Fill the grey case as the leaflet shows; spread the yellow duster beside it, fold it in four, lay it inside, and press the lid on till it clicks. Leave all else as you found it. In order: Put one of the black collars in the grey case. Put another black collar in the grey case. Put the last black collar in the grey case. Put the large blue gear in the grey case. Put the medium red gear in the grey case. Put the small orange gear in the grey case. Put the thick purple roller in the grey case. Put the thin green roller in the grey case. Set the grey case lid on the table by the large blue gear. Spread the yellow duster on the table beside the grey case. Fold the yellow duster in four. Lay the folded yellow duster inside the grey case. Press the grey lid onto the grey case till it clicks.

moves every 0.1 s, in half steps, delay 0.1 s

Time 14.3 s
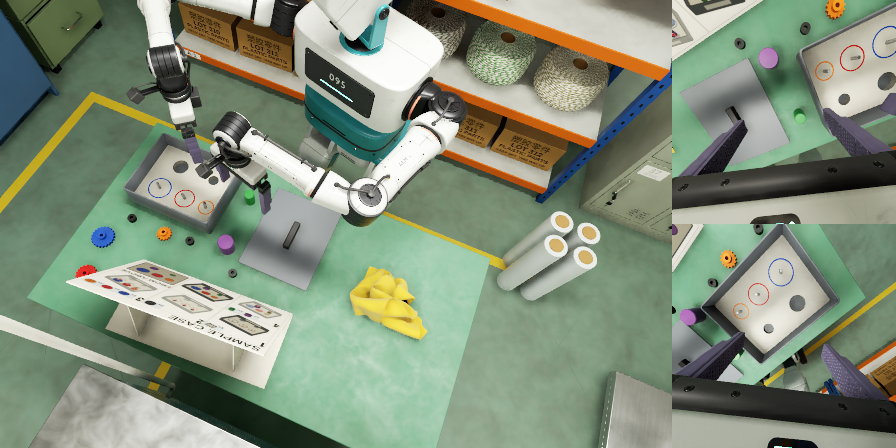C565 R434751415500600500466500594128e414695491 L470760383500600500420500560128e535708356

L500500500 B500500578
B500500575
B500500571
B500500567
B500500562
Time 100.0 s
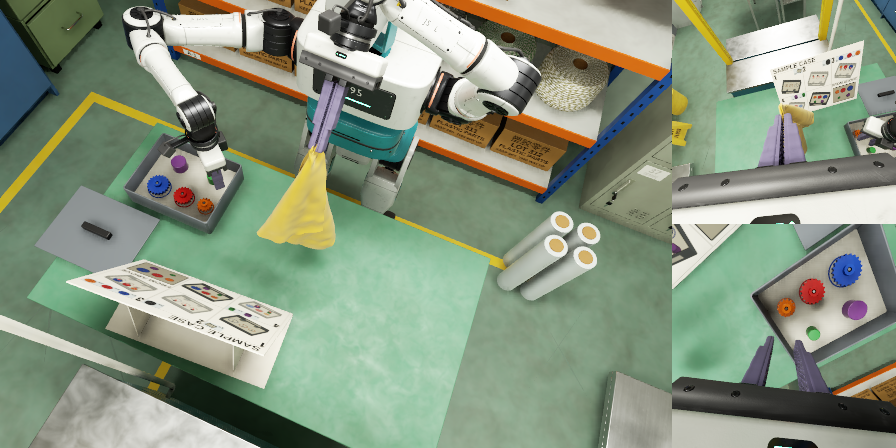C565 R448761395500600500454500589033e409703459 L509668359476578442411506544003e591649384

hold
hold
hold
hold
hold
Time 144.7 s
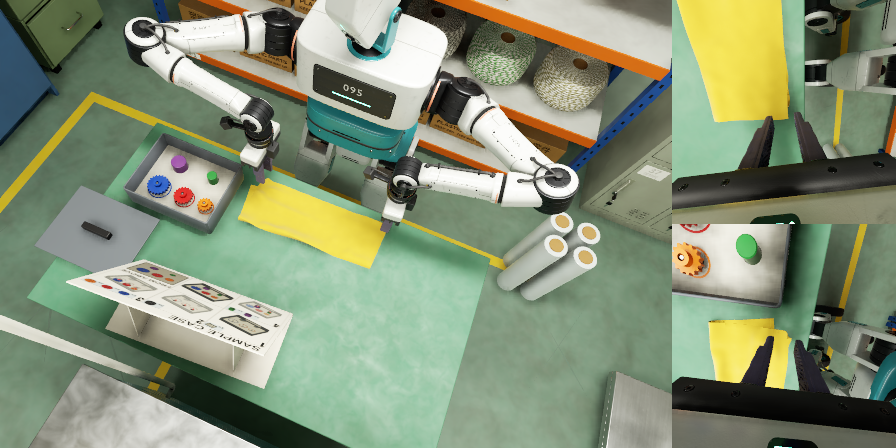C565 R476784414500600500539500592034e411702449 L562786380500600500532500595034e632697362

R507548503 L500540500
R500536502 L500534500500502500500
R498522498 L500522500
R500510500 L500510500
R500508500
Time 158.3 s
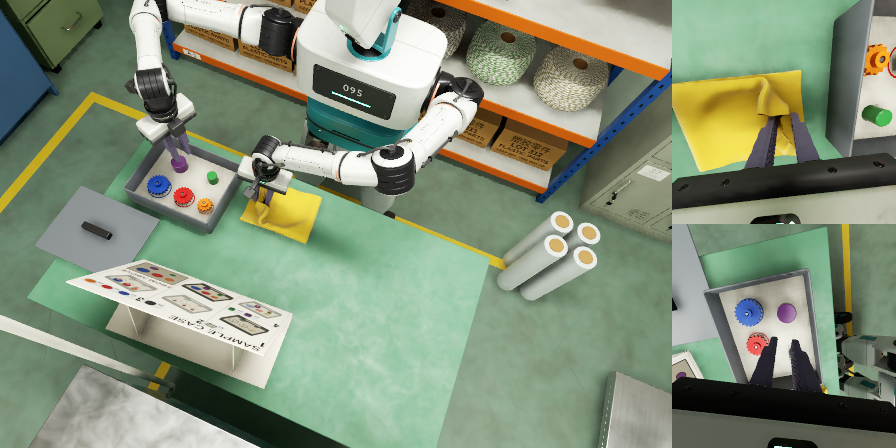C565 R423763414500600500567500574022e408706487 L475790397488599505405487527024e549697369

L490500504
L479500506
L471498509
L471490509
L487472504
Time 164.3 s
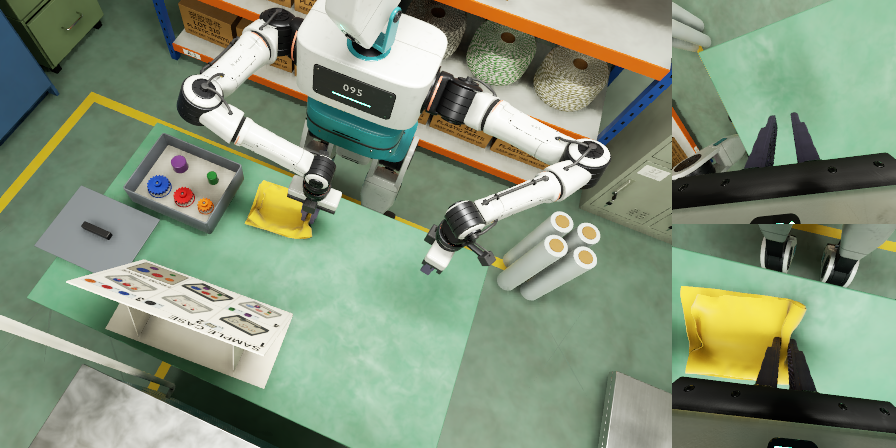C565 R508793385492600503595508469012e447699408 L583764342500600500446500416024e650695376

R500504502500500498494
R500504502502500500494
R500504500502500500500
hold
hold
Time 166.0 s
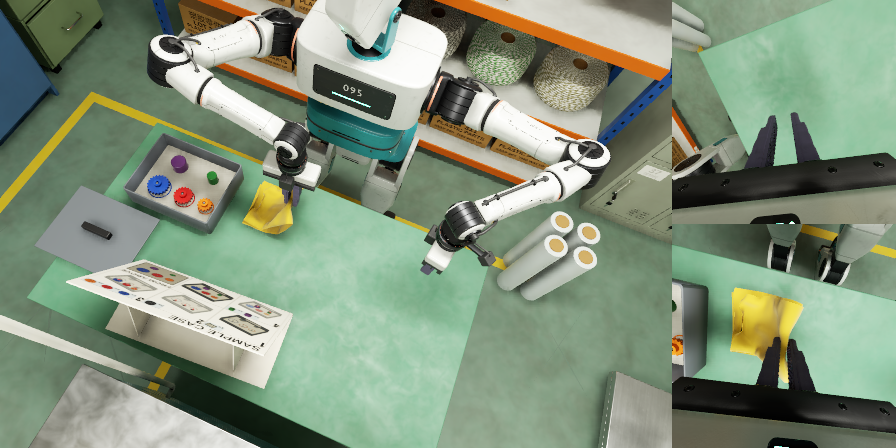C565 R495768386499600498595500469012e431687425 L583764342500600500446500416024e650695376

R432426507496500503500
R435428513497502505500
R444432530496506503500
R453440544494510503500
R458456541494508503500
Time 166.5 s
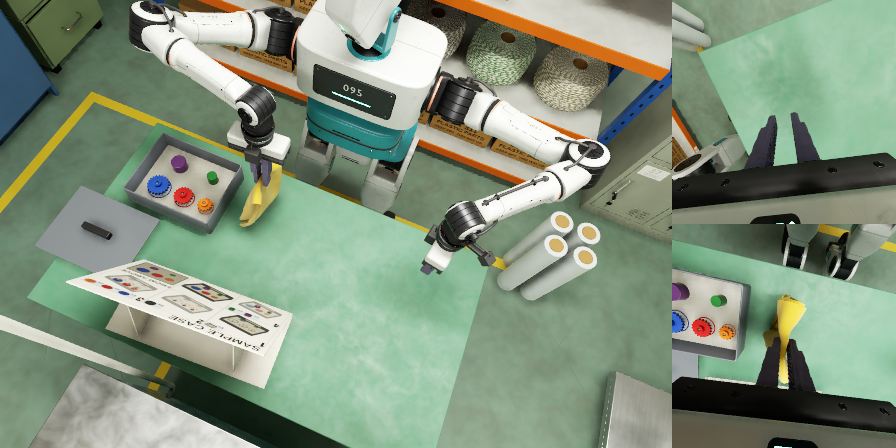C565 R477748390498600494594499467012e420682443 L583764342500600500446500416024e650695376

R458472525496508503500
R456486501e489502532
R457494485500502502500
R465498482
R475502486
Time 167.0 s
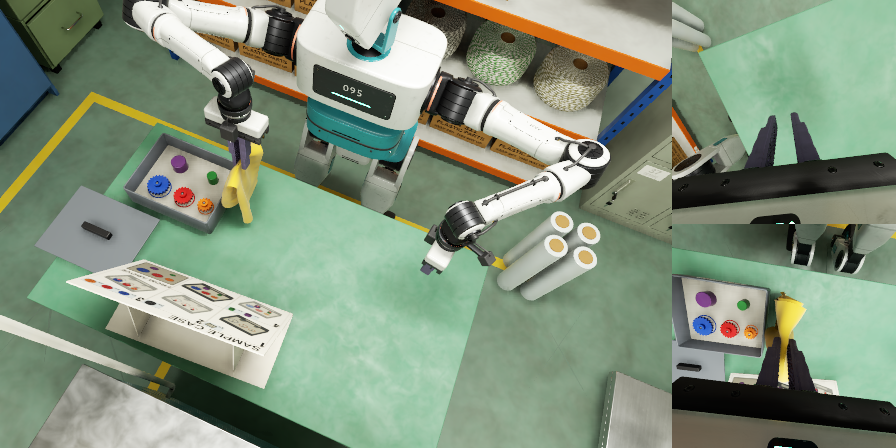C565 R465740394497599491592500462012e416682454 L583764342500600500446500416024e650695376

R487502492
hold
hold
hold
hold
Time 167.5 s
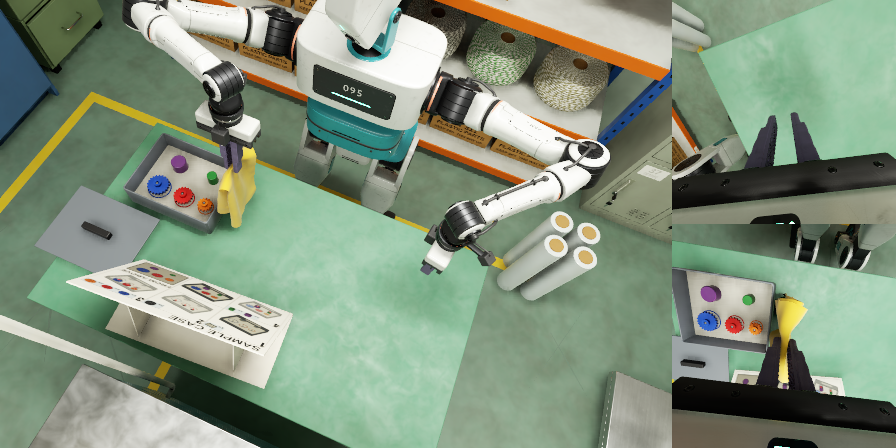C565 R461740392496599491592500462012e415683455 L583764342500600500446500416024e650695376

hold
hold
hold
hold
hold
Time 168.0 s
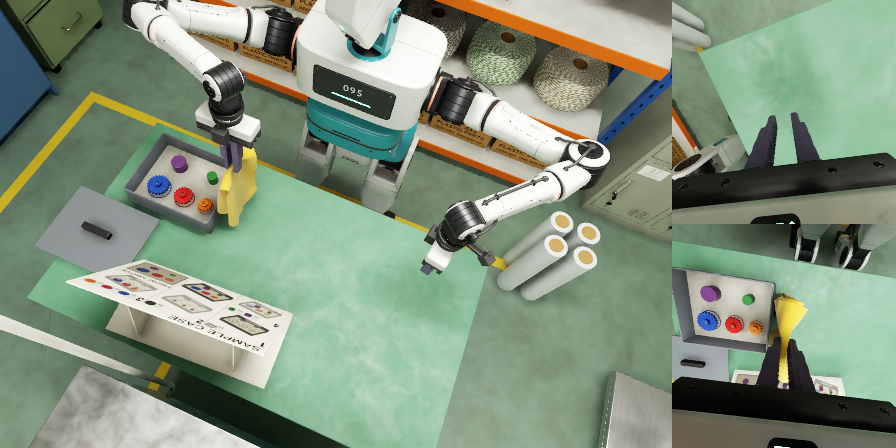C565 R461740392496599490592500462012e415683455 L583764342500600500446500416024e650695376

hold
hold
hold
hold
hold
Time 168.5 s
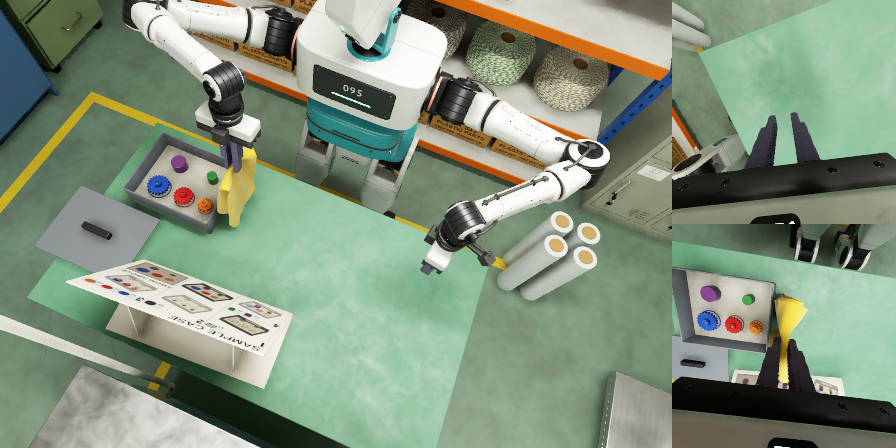C565 R461740392496599490592500462012e415683455 L583764342500600500446500416024e650695376

hold
hold
hold
hold
hold
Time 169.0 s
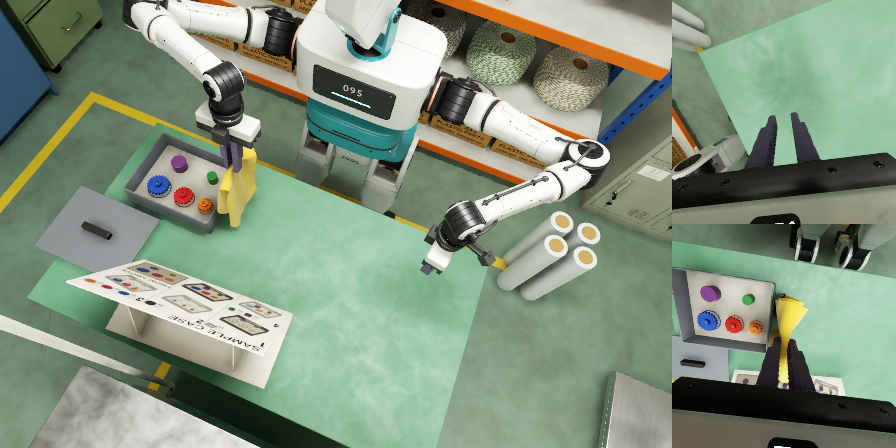C565 R461740392496599490592500462012e415683455 L583764342500600500446500416024e650695376

hold
hold
hold
hold
hold
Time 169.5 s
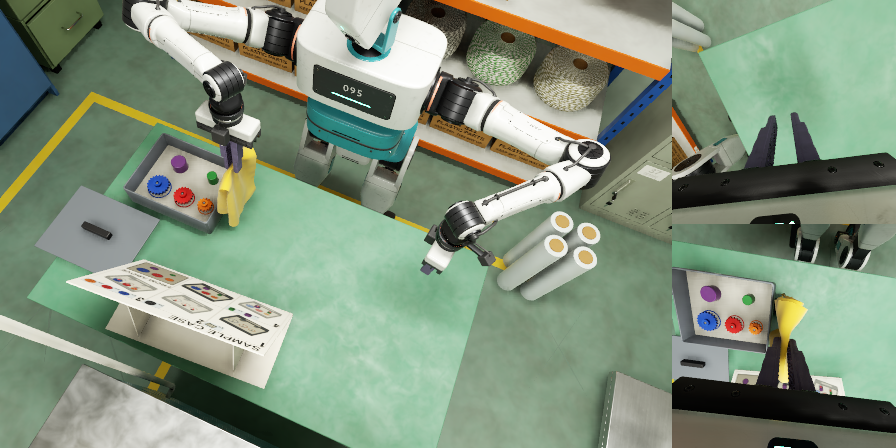C565 R461740392496599490592500462012e415683455 L583764342500600500446500416024e650695376

hold
hold
R490508504
R481518507
R470530513
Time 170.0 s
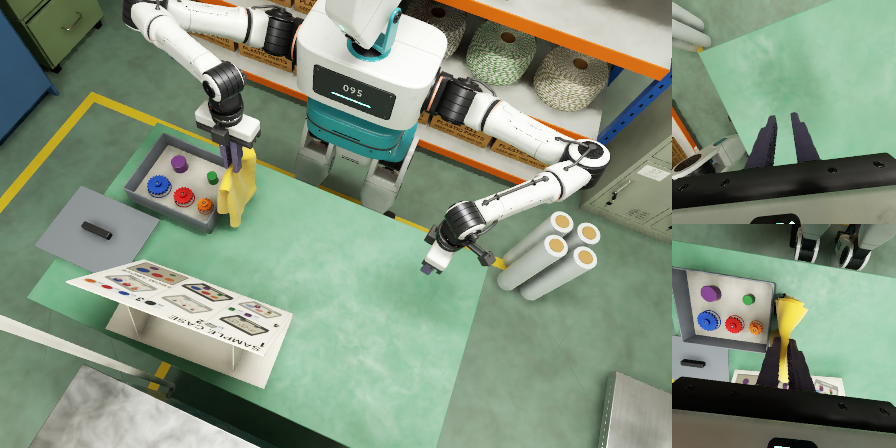C565 R461741393496599490592500462012e415684455 L583764342500600500446500416024e650695376

R460540517
R457544519
R455542520
R453542520
R451542522
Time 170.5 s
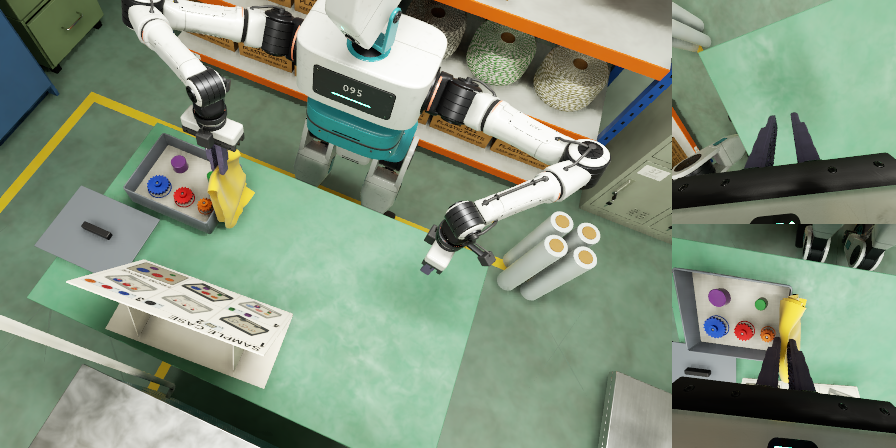C565 R450751397496599490592500462012e410692465 L583764342500600500446500416024e650695376

R447540523502500500500
R445538523504500499500
R445538523
R445536523502500500500e499518543
R445530523502500500500
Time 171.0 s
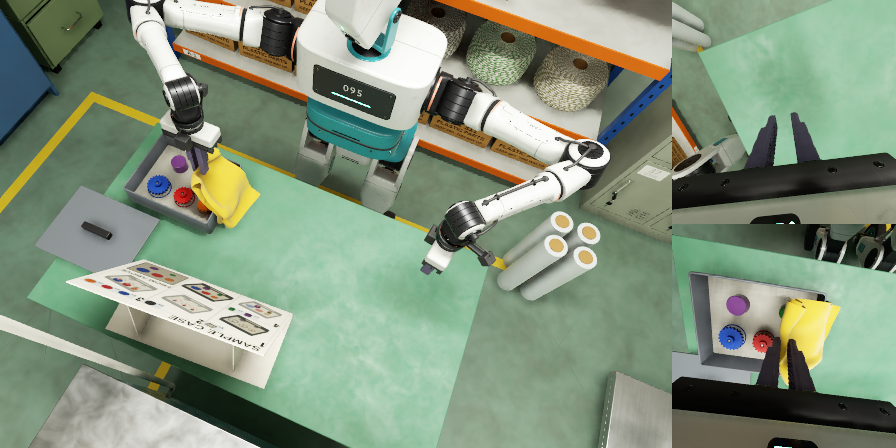C565 R435763403497600492592500462012e407701477 L583764342500600500446500416024e650695376

R445526523502500500500
R445524523504500499500 L500500500
R447518523504500499500
R447516525
R447516525504500499500
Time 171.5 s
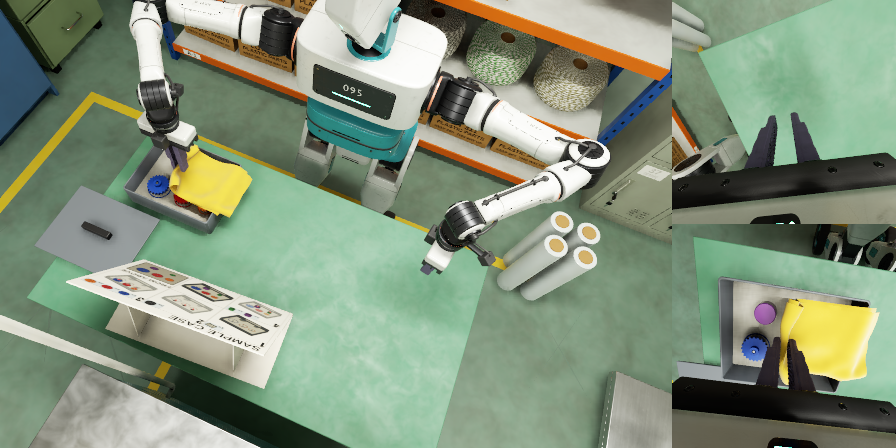C565 R420770409498600495593499462012e407706486 L583764342500600500446500416024e650695376

R453520520506500499500
R462524514506500499500
R473524510504500499500
R483520507504500499500
R490512504
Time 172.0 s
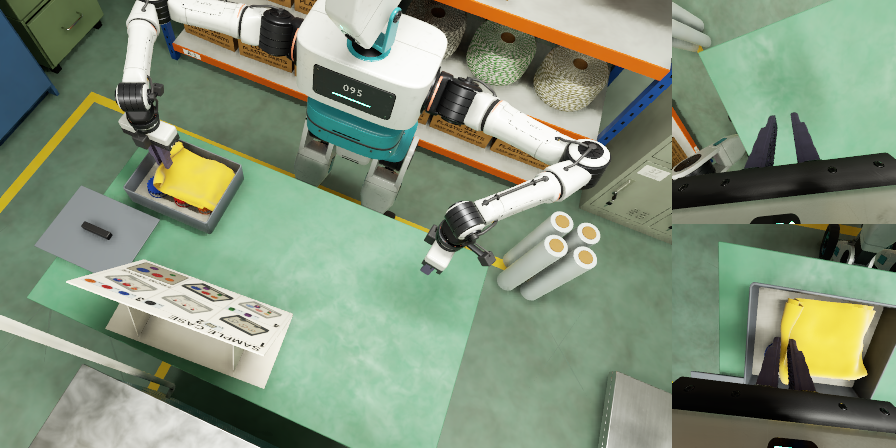C565 R409775414500600499593500462012e408709490 L583764342500600500446500416024e650695376

hold
hold
hold
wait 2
R500500500500500500510
hold
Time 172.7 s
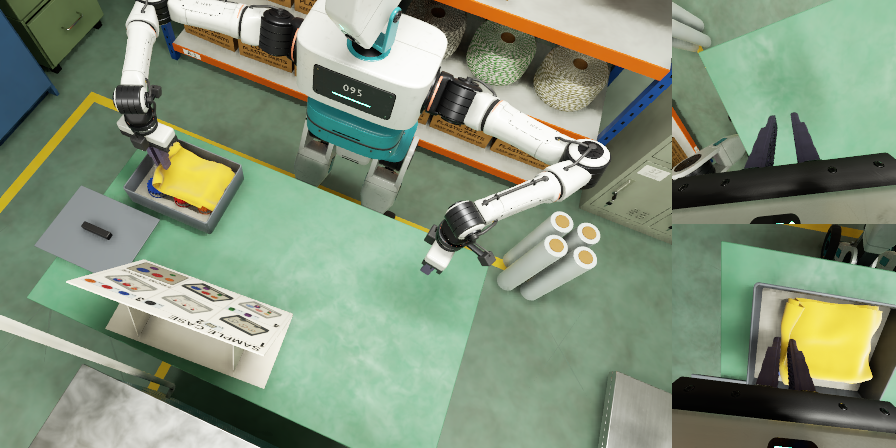C565 R408777414500600500593500462012e408709489 L583764342500600500446500416024e650695376

hold
hold
R498500502
R491500506
R481500507500500500524
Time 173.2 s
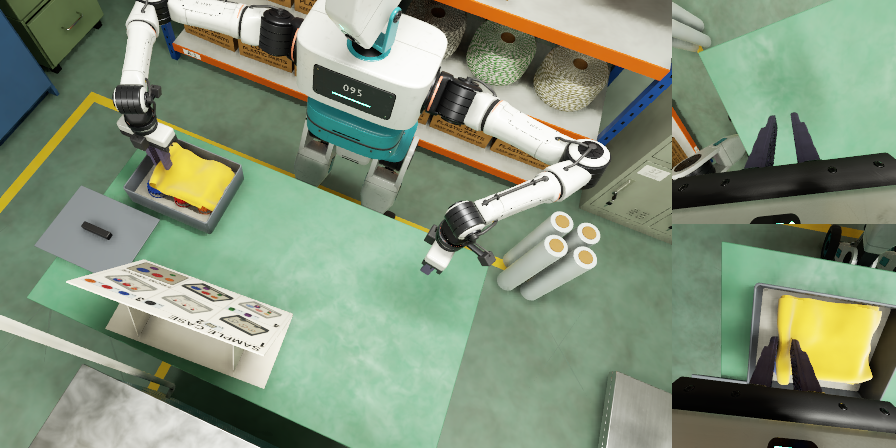C565 R407777415500600500593500462022e408709490 L583764342500600500446500416024e650695376

R473498510
R472492513
R481476509
R490458504
R500458500
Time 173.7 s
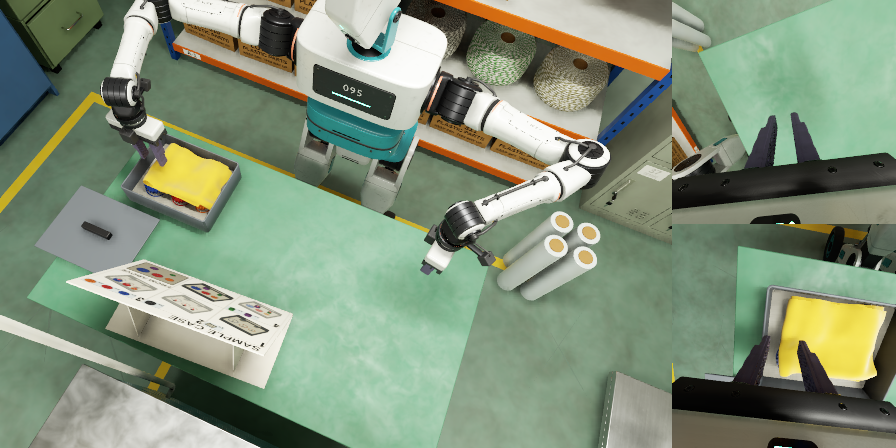C565 R401773417500600500593500462046e408709492 L583764342500600500446500416024e650695376

R502470500500500500500
R500484500
hold
hold
hold
hold
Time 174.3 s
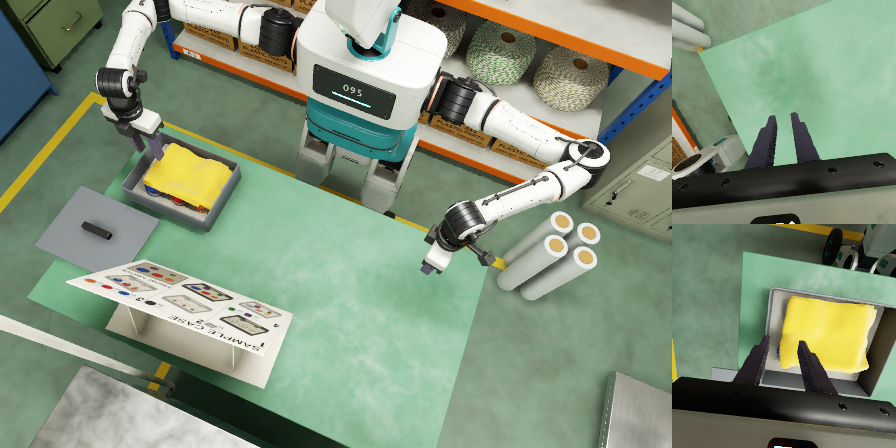C565 R401768417500600500593500462046e408708492 L583764342500600500446500416024e650695376

B500500501
B500500511
B500500527
R502500498 L502500500 B500500544
B500500556
R502500498 L502500500 B500500560
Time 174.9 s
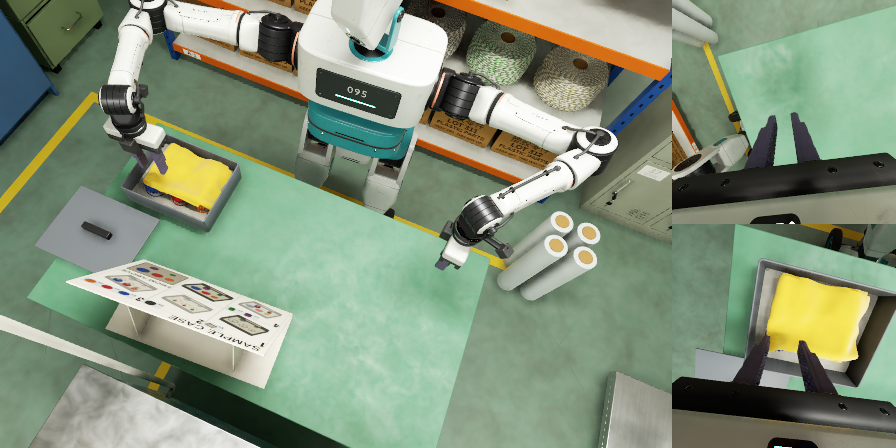C565 R407768403500600500596500471046e407708481 L595764347500600500455500411024e656695385

B500500555
B500500544
B500500528
R498500502 L498500500
R496500503
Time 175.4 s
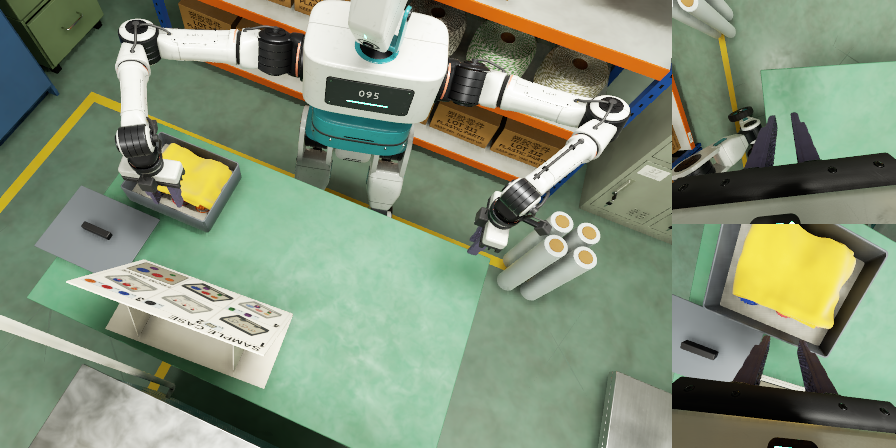C565 R419768381500600500599500488046e406708455 L614764356500600500470500405024e669695407

L498500500
hold
hold
R489502498500492500500
R479504495500484500500
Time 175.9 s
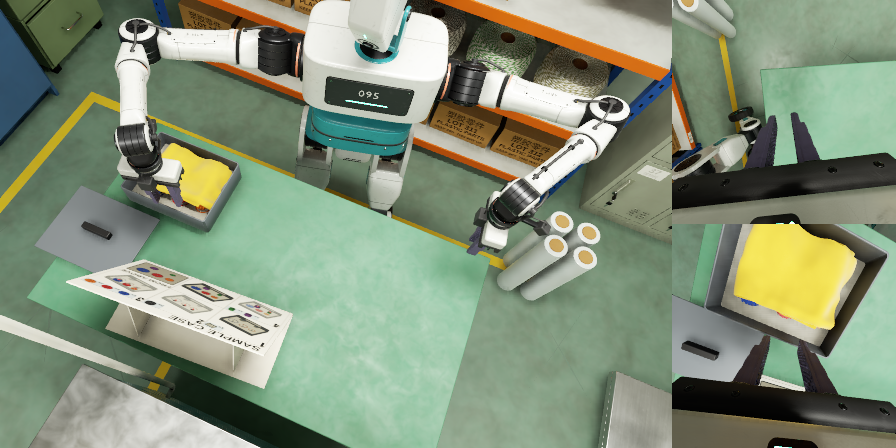C565 R418768382500600500599500488046e406708456 L613764356500600500470500405024e669695406

R466506491500476500500
R458508489500468500500
R454510489500466500500
R454510489500466500500
R454510489500464500500
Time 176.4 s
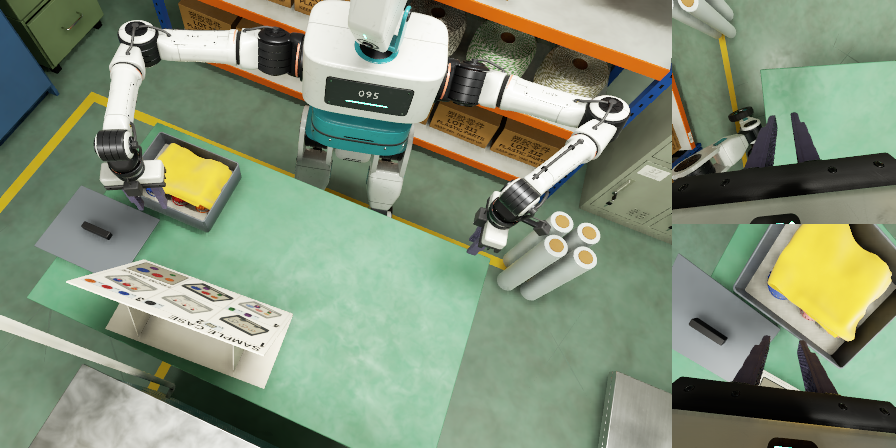C565 R407770379501600500599499515046e406708454 L613764356500600500470500405024e669695406

R453510487498464502500
R453510487498464502500
R452510490500464500500
R451510488500466500500
R453510487500466502500
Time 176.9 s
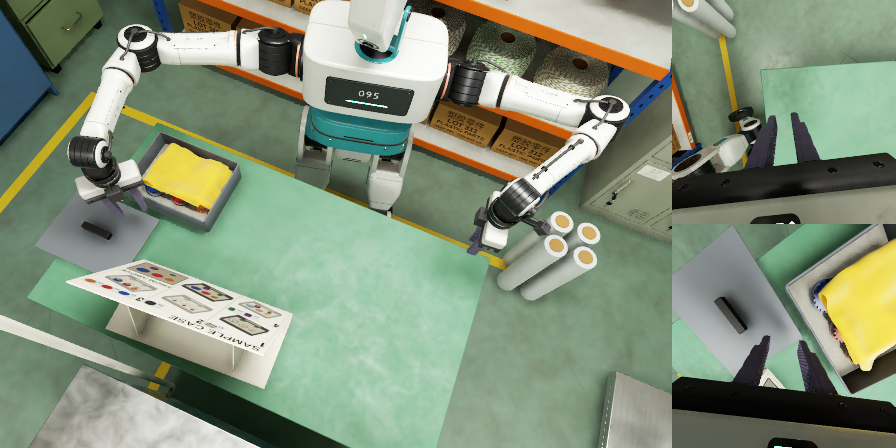C565 R394773376501600500588499547046e406708450 L613764356500600500470500405024e669695406

R454510489500464502500
R453508487498464500500
R453510487498464500500
R453510487500464502500
R451510488500466502500
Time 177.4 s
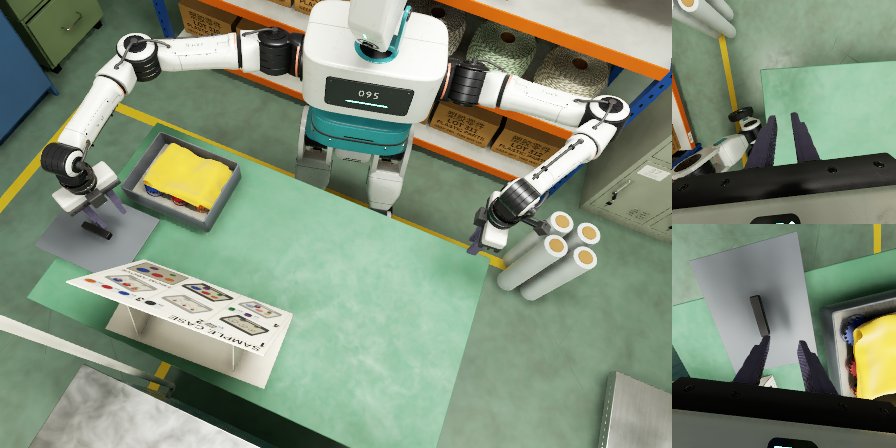C565 R381776372501600500567499574046e407708443 L613764356500600500470500405024e669695406

R453510487498466502500e508494464
R454510489498464502500
R456512489500468502500
R470520493500478500500
R487522496
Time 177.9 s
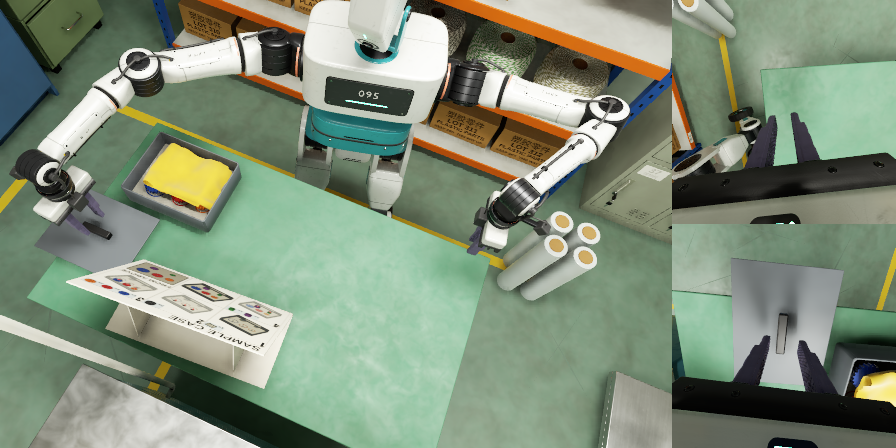C565 R369779369501600500541499591046e411708432 L613764356500600500470500405024e669695406

R496512499500498502500
hold
R500500500
hold
hold
hold
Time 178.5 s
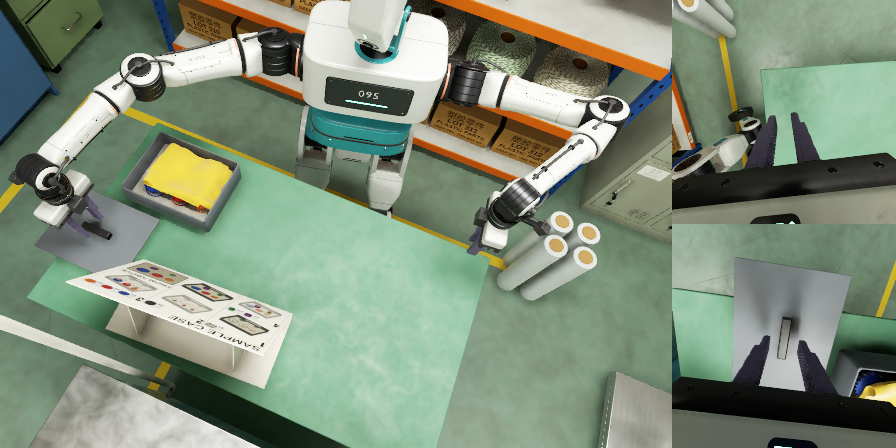C565 R368781369500600500539500592046e411709430 L613764356500600500470500405024e669695406

R500510500500500500494
R500522500
R500534500500498500500
R500540498
R500536500
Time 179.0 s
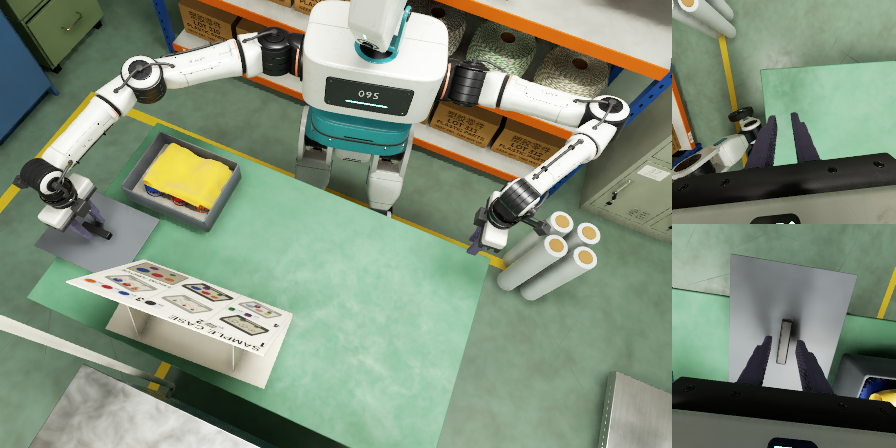C565 R368787369500600501538500592040e411711430 L613764356500600500470500405024e669695406

R500524500
R500510500
hold
hold
R500502500500500500460
hold
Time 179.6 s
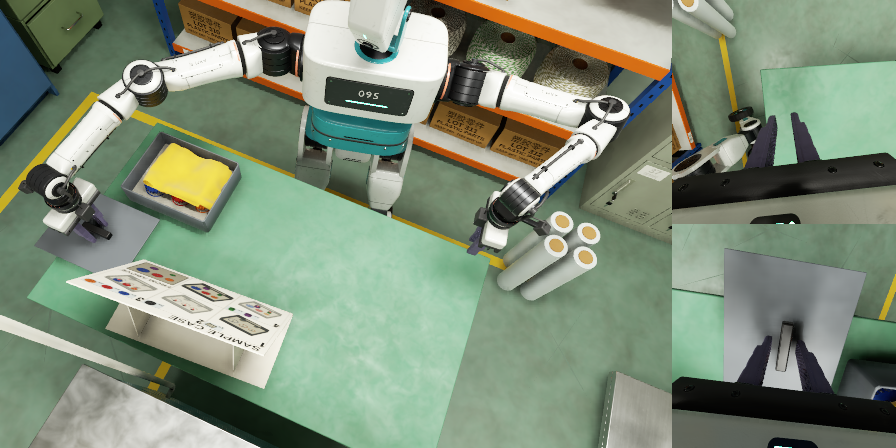C565 R368791369500600500538500592040e412713429 L613764356500600500470500405024e669695406

R500500500
hold
hold
hold
R500492500
R500480500
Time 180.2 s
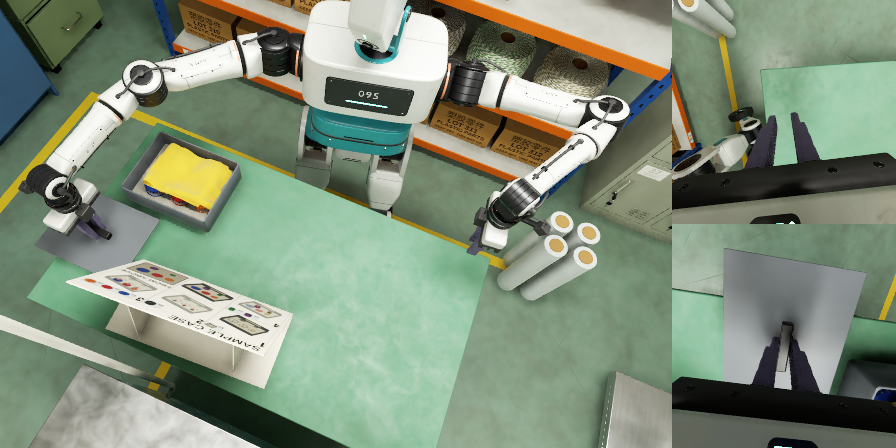C565 R368791369500600500538500592017e412713429 L613764356500600500470500405024e669695406

R500456500
R500426500
R505410503
R508406509
R522422523
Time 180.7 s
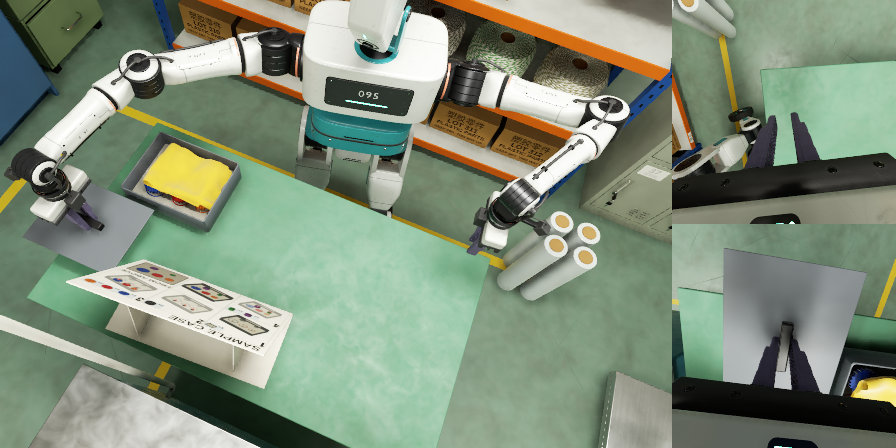C565 R369774369500600500538500592017e411708431 L613764356500600500470500405024e669695406

R541452540
R557476553
R570490555
R579498550
R585500539
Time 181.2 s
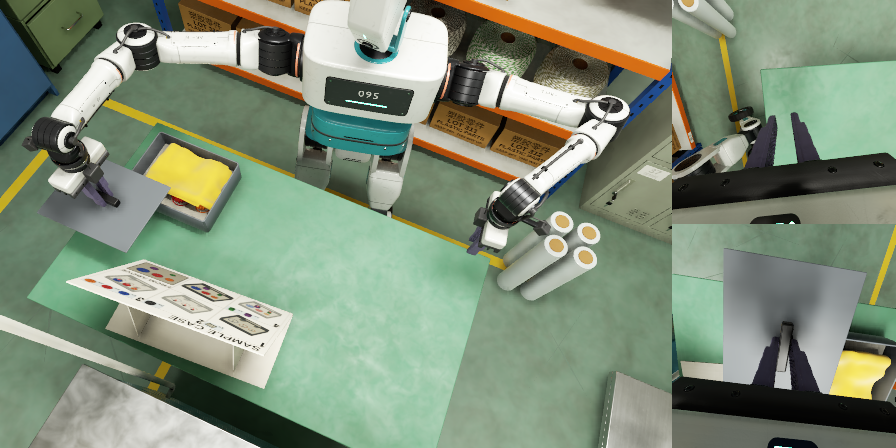C565 R382765381499600500538501592017e406707450 L613764356500600500470500405024e669695406

R586500530
R586502528
R586502528
R583502527
R575502524
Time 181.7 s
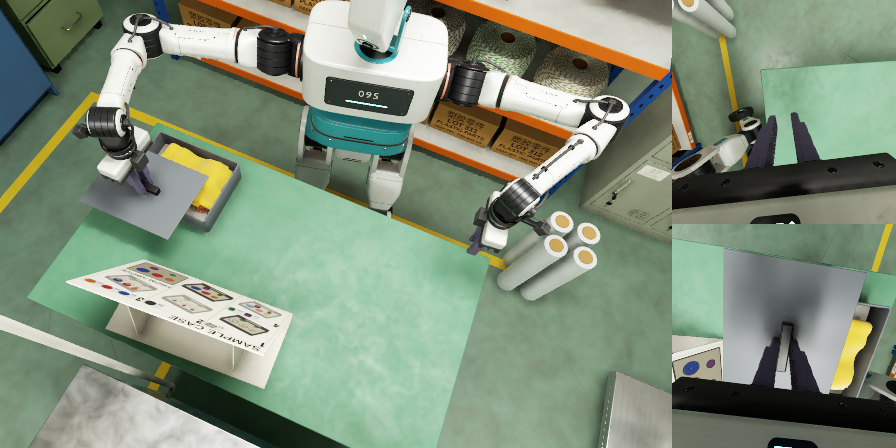C565 R405765390499600500538501592017e406711463 L613764356500600500470500405024e669695406

R556502517
R532502509
R513500504
hold
R502500500
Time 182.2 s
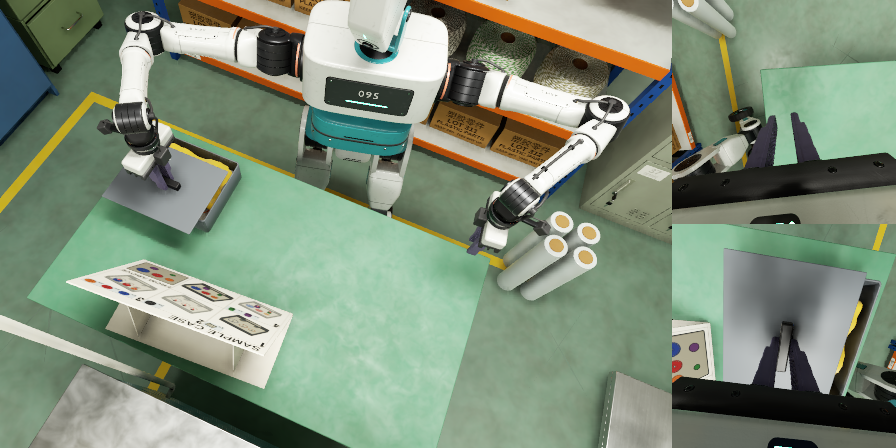C565 R415765394500600500538500592017e406713467 L613764356500600500470500405024e669695406

hold
R503500504
R504502513498500500500
R509504529498500502500
R514508546498500502500
R516514550498500502500e512528549
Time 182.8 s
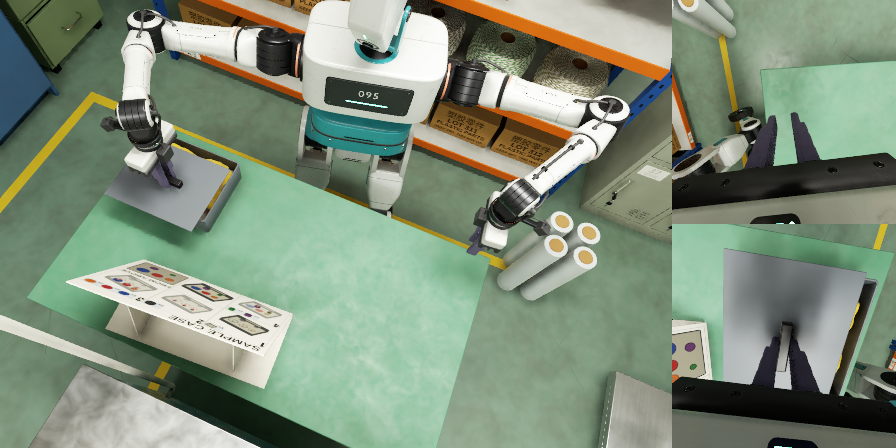C565 R416766397499600499538501592017e406714470 L613764356500600500470500405024e669695406

R512520537e510528537
R509522519
R505520507
R505514505
R507506503500500502500
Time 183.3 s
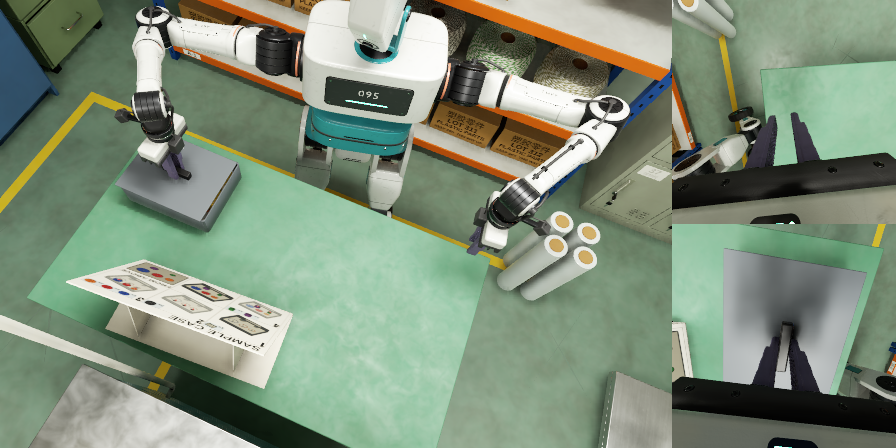C565 R419772405498600499538502592017e408719479 L613764356500600500470500405024e669695406

R509500505
R511498504
R509502503500500498500
R506508501501500494500
R502514500503500493500
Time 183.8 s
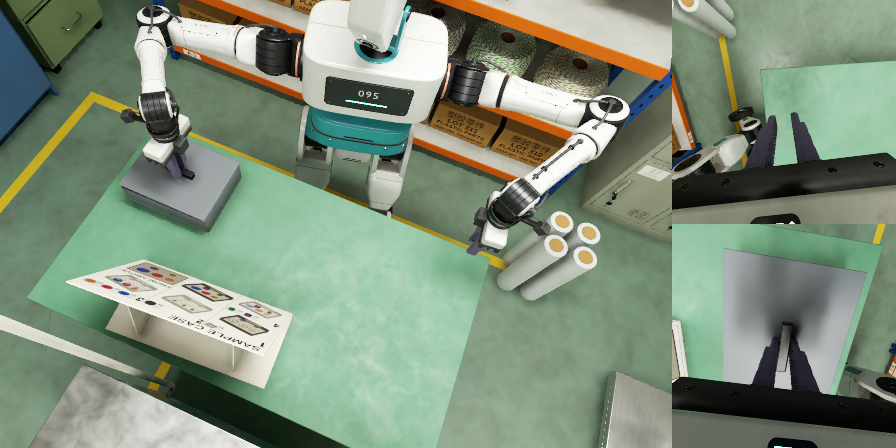C565 R421773406497600499538502592017e408719479 L613764356500600500470500405024e669695406

R502522500
R500528500
R500536500
R502540500
hold
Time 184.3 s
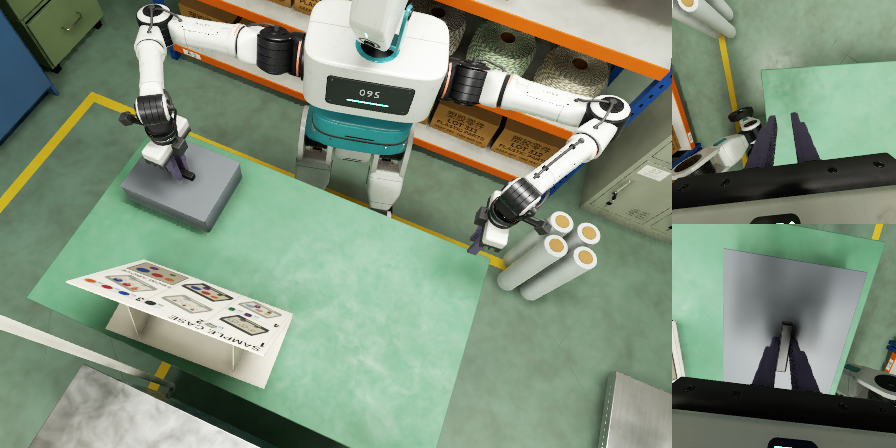C565 R421774406500600500538500592018e408718479 L613764357500600500470500405024e669695406

R500542500
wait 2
R500534500
R502528500
R502518500
R502508500
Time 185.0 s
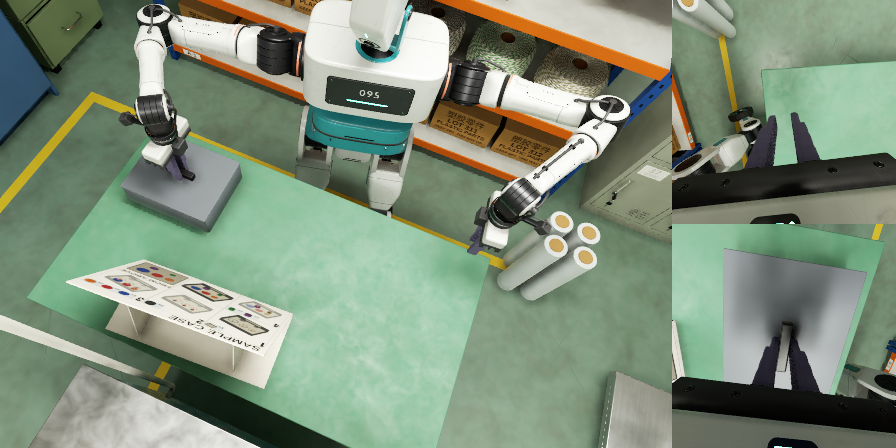C565 R421774406500600500538500592018e408719479 L613764357500600500470500405024e669695406

R502500500
R502494500
hold
hold
hold
R502494500500500500527
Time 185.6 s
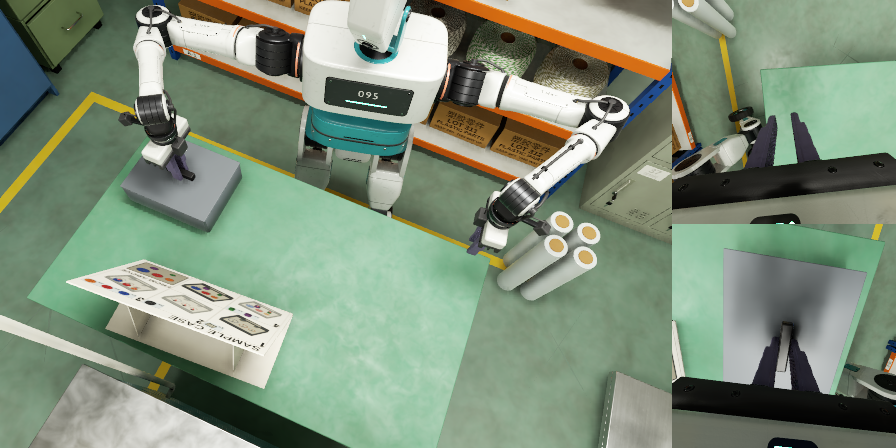C565 R421774406500600500538500592017e408719479 L613764356500600500470500405024e669695406

hold
hold
R500496500
hold
hold
hold
